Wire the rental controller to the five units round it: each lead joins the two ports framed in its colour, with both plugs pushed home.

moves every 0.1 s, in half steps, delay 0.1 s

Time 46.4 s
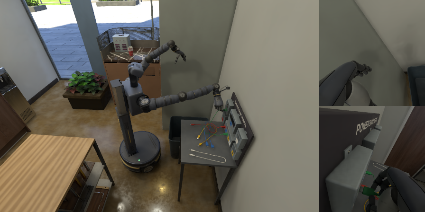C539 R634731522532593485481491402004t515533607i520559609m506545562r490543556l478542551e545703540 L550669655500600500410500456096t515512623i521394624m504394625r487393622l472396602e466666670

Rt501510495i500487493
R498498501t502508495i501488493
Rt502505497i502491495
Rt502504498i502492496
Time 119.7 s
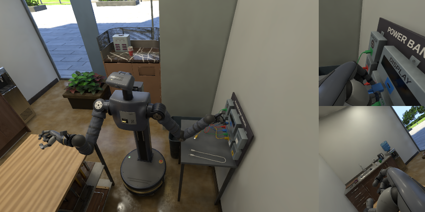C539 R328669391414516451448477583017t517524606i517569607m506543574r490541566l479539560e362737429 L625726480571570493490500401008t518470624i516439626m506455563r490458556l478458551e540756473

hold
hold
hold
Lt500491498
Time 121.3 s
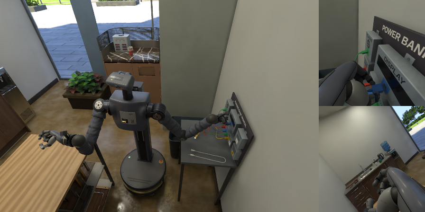C539 R328669391414516451448477583017t517524606i517569607m506543574r490541566l479539560e362737430 L629726480568573493487502401008t515471624i515439626m506455563r490458556l478458551e543754473

hold
Lt502489497i502513495
Lt503487496i503516494
L500502500t503483495i503518493
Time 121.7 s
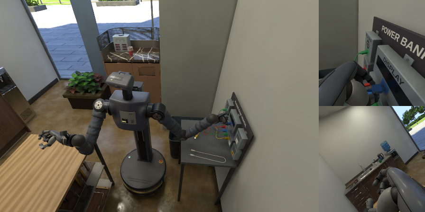C539 R328669391414516451448477583017t517524606i517569607m506543574r490541566l479539560e362737429 L630726480568573493488502401008t515471624i516440626m506455563r490458556l478458551e543753473

L489500502t503481494i503520492
L479498503t503479493i504522491e489508493
L480498502t502485496i503515495e491508489
Lt501491498i501510497e496504493
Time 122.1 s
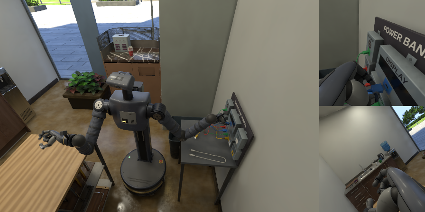C539 R328669391414516451448477583017t517524606i517569607m506543574r490541566l479539560e362737429 L627726481568573493487502401008t516470624i516440626m506455563r490458556l478458551e541755472

L498500501i501510497
hold
hold
hold
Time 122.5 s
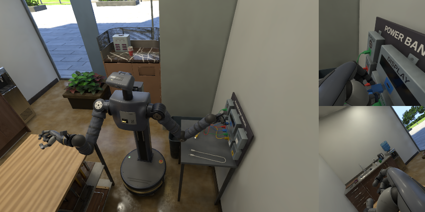C539 R328669391414516451448477583017t517524606i517569607m506543574r490541566l479539560e362737429 L626726481568573493487502401009t516471624i515440626m506455563r490458556l478458551e541755471

L508498498497492506500e515488473
L515498498494484510500e525476451
L514500496496488509500e518480455
L511502498e506492471
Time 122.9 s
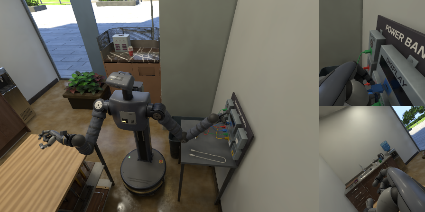C539 R328669391414516451448477583017t517524606i517569607m506543574r490541566l479539560e362737430 L629726480565576496495499400009t516471624i515440626m506455563r490458556l478458551e545752464

L509498499e501496478
L507498500e501496481
hold
Lt503488497i502513496
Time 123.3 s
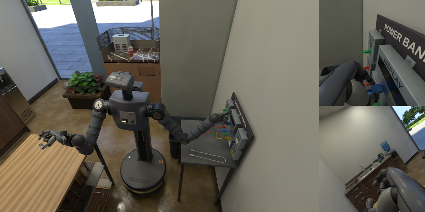C539 R327669391414516451448477583017t517524606i517569607m506543574r490541566l479539560e362737429 L630726481564576496495499400008t515471624i515440626m506455563r490458556l478458551e545751461

Lt503486496i502515495
Lt504484496i503517494
Lt504482495i503519493
Lt504480494i504521492
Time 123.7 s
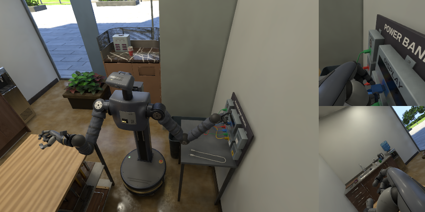C539 R328669391414516451448477583017t517524606i517569607m506543574r490541566l479539560e362737429 L630726481564576496495499400008t515470624i516440626m506455563r490458556l478458551e545751461

Lt504479493i504522491
hold
hold
hold
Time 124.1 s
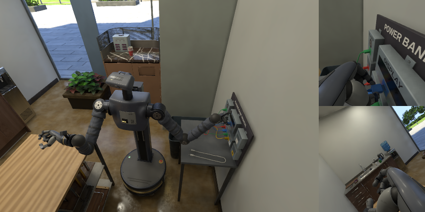C539 R328669391414516451448477583017t517524606i517569607m506543574r490541566l479539560e362737429 L630726481564576496495499400007t515470624i516440626m506455563r490458556l478458551e545751461

hold
L502502499498496476500
L498504497496494449500
L496508498493494432500
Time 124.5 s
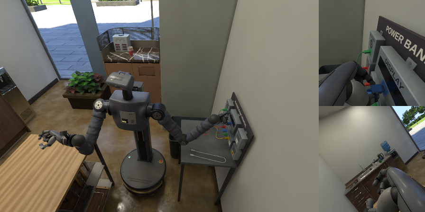C539 R328669391414516451448477583017t517524606i517569607m506543574r490541566l479539560e362737429 L630726480576564497497499400007t514470624i516440626m506455563r490458556l478458551e539755461

L498510497491496424500e398558524
L499510498490496427500e408546528
L500510500490496439500t503479493e427532521
L500504500494498462500
